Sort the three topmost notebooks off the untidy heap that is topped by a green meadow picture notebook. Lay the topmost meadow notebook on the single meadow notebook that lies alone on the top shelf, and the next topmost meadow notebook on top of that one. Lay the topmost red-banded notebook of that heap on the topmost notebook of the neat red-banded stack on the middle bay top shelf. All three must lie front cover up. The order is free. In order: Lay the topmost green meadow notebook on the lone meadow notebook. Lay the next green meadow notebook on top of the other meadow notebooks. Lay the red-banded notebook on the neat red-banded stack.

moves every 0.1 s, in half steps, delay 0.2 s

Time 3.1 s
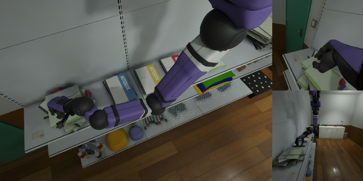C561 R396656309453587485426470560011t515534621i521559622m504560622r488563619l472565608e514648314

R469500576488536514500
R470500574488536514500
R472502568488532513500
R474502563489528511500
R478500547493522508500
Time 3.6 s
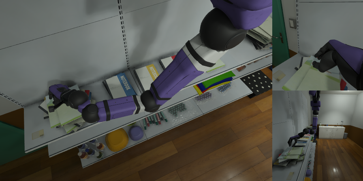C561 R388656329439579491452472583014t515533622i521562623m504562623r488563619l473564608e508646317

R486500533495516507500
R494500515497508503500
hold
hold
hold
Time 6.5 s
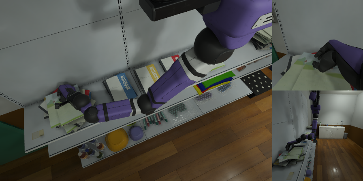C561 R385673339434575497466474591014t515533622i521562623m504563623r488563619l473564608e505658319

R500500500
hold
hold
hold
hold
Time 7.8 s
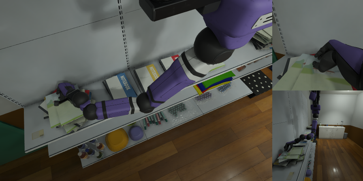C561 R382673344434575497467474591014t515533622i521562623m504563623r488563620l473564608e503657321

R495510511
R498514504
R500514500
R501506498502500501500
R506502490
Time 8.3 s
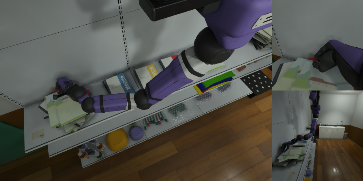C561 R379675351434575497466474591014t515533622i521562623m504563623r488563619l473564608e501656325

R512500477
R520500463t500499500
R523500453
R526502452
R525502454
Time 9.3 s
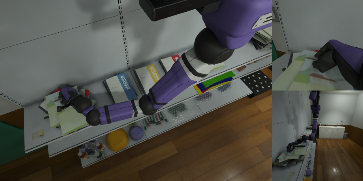C561 R387675336434575497466474590016t515532622i521563623m504563623r488564619l473565608e506659318

R515476478519494508500
R527484466527492509500
R531486461532492511500
R533488455534490512500
R535494456534490512500
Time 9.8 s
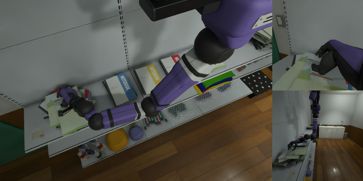C561 R390670332431572503465463586033t515523622i521572623m504572623r488573619l473574608e510661316

R537496457534490512500
R535498456534492512500
R537498457534492512500
R535500456534490512500
R537502457534490512500
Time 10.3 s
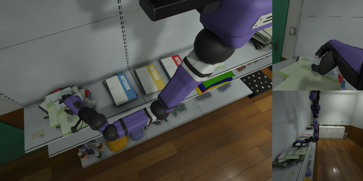C561 R399667321423562517464436567034t515523622i521572623m504572623r488573619l473574608e521666315

R535502456534490512500
R535504456534490512500
R535506458534490512500
R535508458534490512500
R535508458533490514500
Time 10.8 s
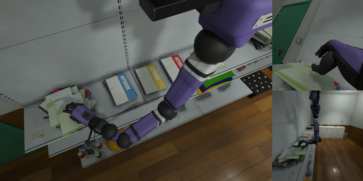C561 R408667311416547527467416542034t515523622i521572623m504572623r488573619l473574608e531669316

R535512458534490512500
R533514457534490512500
R530520458534492512500
R529526460532492511500
R523540466523494507500
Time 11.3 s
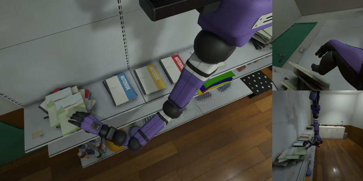C561 R417668300409528531474404512034t515523622i521572623m504572623r488573619l473574608e537671318

R518550473513496505500
R508546486506498502500
R502534496
R498520504
hold
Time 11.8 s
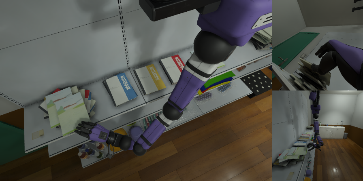C561 R422678292406517531480402494034t515523622i521572623m504572623r488573619l473574608e537671315

hold
hold
hold
R492500510t500502500r500496500l500497500
R482500518498502499500t501510498i500496500m500497500
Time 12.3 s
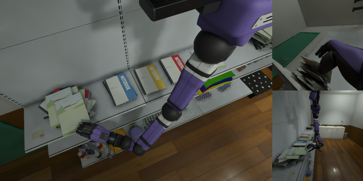C561 R422680293407517531480402493034t515523622i521572623m504572623r488573619l473574608e535670314

R472498532t500503500i500498500r500498500
R470498535t500507498i500497499r500499500
R477500536500502500500t501516495i500491498m500495498
R486500524t500501500i500499500m500499500
R492500510t500504499i500498500m500498499
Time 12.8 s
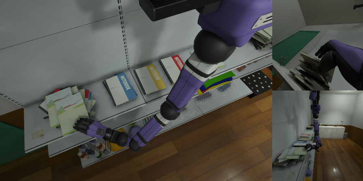C561 R416680299407518532480402494022t515531620i521568622m504569623r488569619l473571608e534670316

Rt499487503i500504501m500502501
hold
Rt499492502
Rt500498501
R499498502
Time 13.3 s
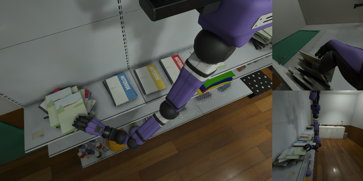C561 R415680301407518533480402495026t515527622i521568623m504568623r488569619l473571608e533670316

R498498504t500501500
R495500507
R496500505
R497500503
hold
hold
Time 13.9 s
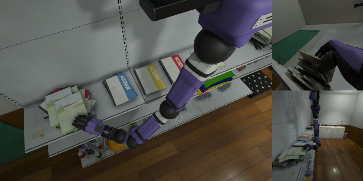C561 R414680302407518533480402495027t515526622i521568623m504569623r488569619l473571608e533670317

hold
Rt500505500i500497500m500495500r500496500l500494500
hold
Rt500505500i500497500m500495500r500496500l500495500
Rt500505500i500497500m500495500r500496500l500495500
Rt500504500i500497500m500495500r500496500
Rt500504500i500496500m500495500r500496500l500495500
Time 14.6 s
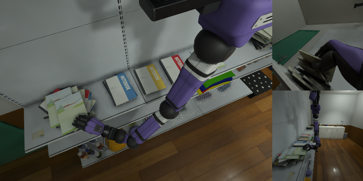C561 R414680302407518533480402495018t515531622i521565623m504564623r488565619l473566608e533670317

Rt500504500i500496499m500495500r500496500l500495500
Rt500504500i500496499m500495500r500496500l500495500
Rt500499500m500495500r500496500l500495499
Ri500501500m500496500r500496500l500496499
Rm500500499r500496500
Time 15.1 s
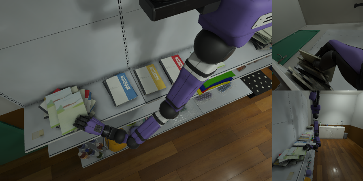C561 R414680302407518533480402495006t515536622i521559622m504556623r488559619l472558608e533670317

Rm500501500r500496500
Rr500497500l500501501
Ri500502501
Rt501510497i500501500m500497499r500502500l500502501
Rt500505500i500501501m500497500r500499500l500499500
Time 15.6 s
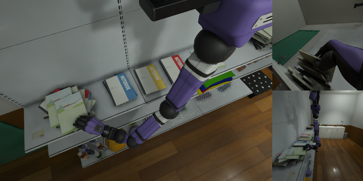C561 R414680302407518533480402495008t515534622i521560622m504555623r488553619l472554607e533670317

Rt500501500i500498500m500499500
hold
Ri500497499l500499500
Ri500496499
Ri500499500
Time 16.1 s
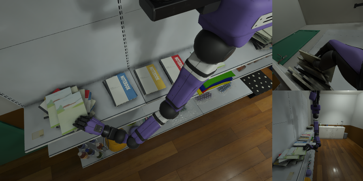C561 R414680302407518533480402495006t515536623i521560622m504554624r488551619l472554607e533670317

Ri500502500
Ri500501500
Ri500497499
Ri500498499
Ri500502501
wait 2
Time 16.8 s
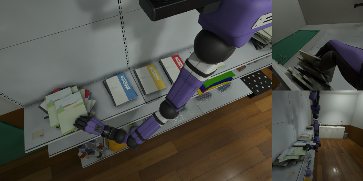C561 R414680302407518533480402495005t515535622i521557621m504554624r488551619l472554607e533670317

Ri500498500
Ri500496499
Ri500496499
Ri500496499
hold
Rt500503499i500502500m500498499l500499500
Rt501512496i500498499m500496498r500498500l500498500
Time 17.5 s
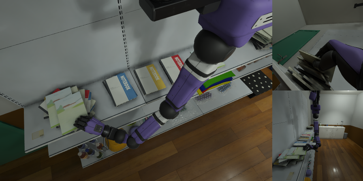C561 R414680302407518533480402495004t515535622i521555621m504554623r488551619l472554607e533670317

Rt502520492i500493498m501494497
Rt503524489i499489496m501492496r501497499
Rr501496498
R500492500m500491496l500499500
R499478502
R504454506501500503500r500497499
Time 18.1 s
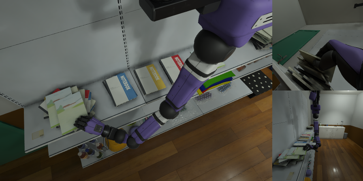C561 R414680302407517533480402494001t516538622i520555621m504553623r488550619l472552607e533670317

R509428515503502503500i500489496
R518414529504504506500
R528418544504506510500
R537434556505508513500t500520491i500486495m501493497
R541452564505508513500
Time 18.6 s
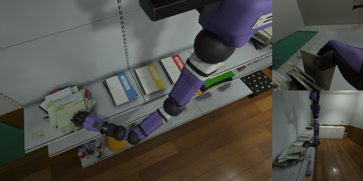C561 R416667305407515534481402493000t517540621i520557621m503552623r488548618l472551606e539672322

R539472559504506510500
R530488549505504509500
R519496532
Rt498520491i500485495
hold
